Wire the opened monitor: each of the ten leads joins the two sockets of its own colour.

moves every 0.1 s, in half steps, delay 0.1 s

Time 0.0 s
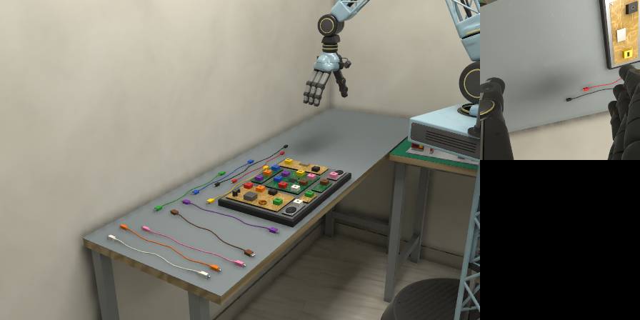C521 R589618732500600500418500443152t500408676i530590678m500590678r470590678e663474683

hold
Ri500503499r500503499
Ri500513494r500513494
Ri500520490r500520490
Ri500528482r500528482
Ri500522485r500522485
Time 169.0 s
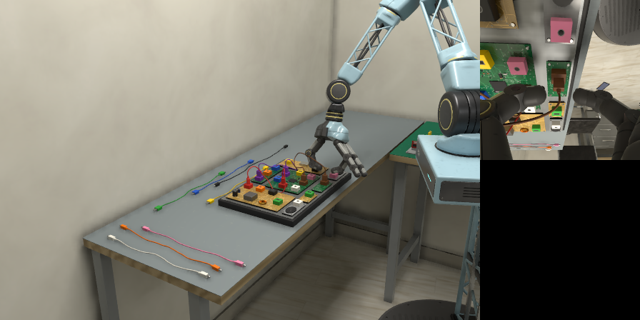C521 R575661648487596474582496442033t500470658i530625657m500527660r470624657e657503673

R510458511514500491500
R504474505509500495500
R501488504506500498500
hold
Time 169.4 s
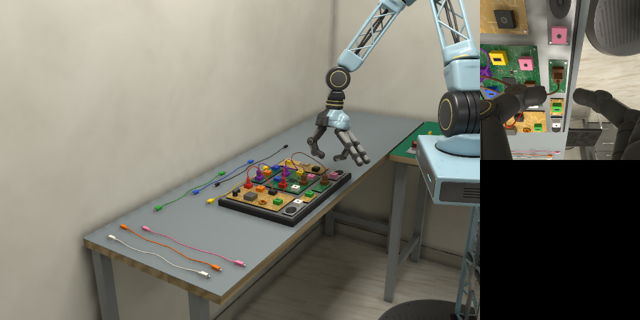C521 R577653650491598483581498442033t500471658i530625657m500527660r470624657e657496664

hold
hold
R500484500t500501500m500498500
R500466500t500504500m500495500
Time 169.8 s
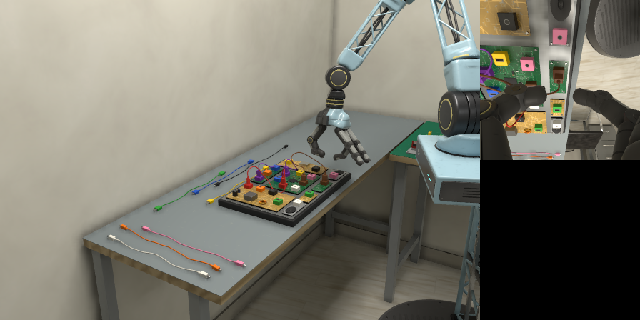C521 R577653650491598484581498442033t500471658i530625657m500527660r470624657e657495662

R501440502500504500500
R500424506499510498500t500503499i500499501m500496499r500499501
R497422516499526498500t500509496i500496503m500485493r500495504
R493432528500544500500t500501500i500500499m500499500r500501500
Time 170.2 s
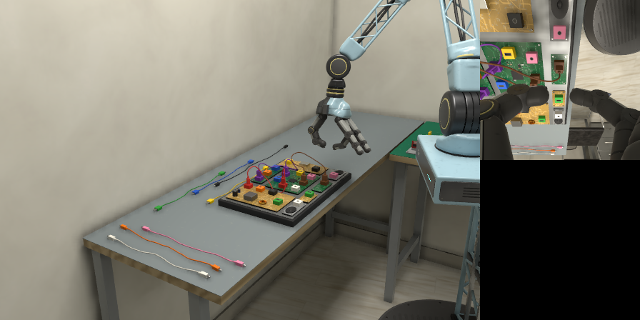C521 R577642651491598485579498439025t500474658i530625657m500523660r470624657e664490655

R489454542500564500500t500503499i500499501m500494498r500499500
R488476551500578500500t500498502i500503498m500507504r500503497
R485488556499586498500
R487490555501588497500
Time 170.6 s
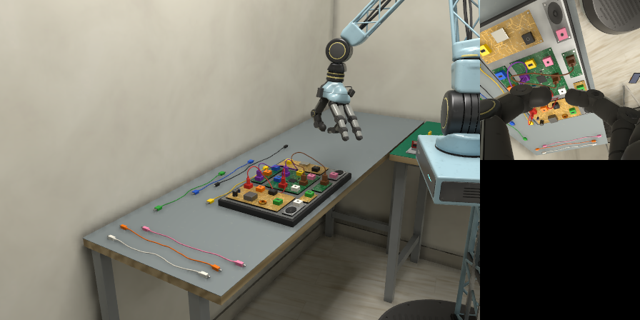C521 R574631660485599491538497408018t500477657i530625657m500518659r470623658e663483639

R489490555501586497500
R489492553502582499500
R489498553501580497500
R488502551501578497500
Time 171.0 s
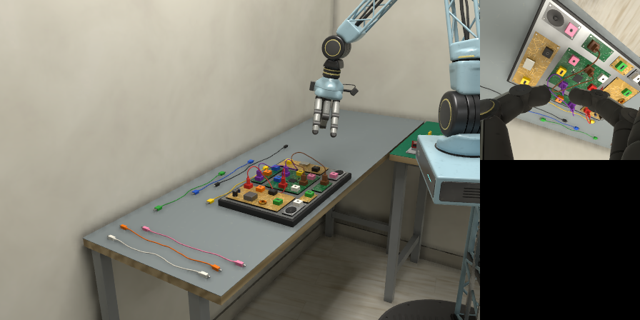C521 R572630672485599501477497403022t500476658i530624658m500522660r470624657e656481633

R487510549501576497500
R489516548499576498500
R491520548499576498500
R489522548500576500500
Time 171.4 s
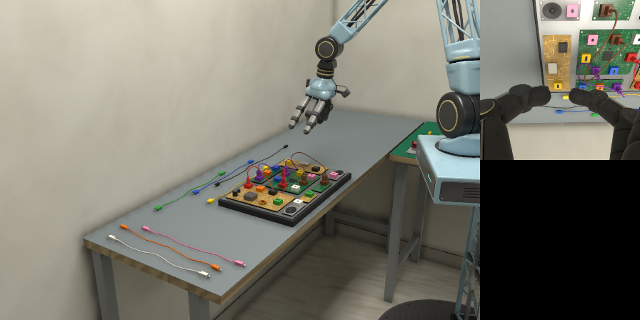C521 R569632683490599507428497431022t500476658i530624658m500522660r470624657e647483636

R489524548500576500500
R489524553499578498500
R489526555499582498500
R489528555498586501500
